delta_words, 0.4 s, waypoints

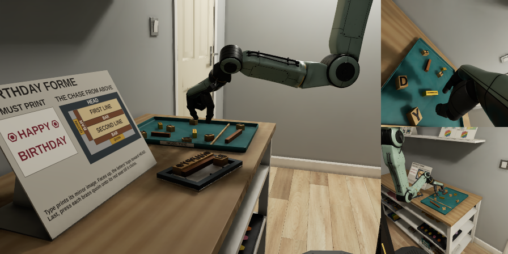R 41 271 1218, 11 95 29, -79 -10 61, 18, tips 20 30 149, 20 83 150, 8 52 89, -13 48 79. Base. Camera 349, 0 24 97, 100 0 0

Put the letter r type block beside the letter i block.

R left 21 down 7 away 147 tipaway 6 cw 1 tipright 7 close 1t500500500i500500500m500500500r500500500
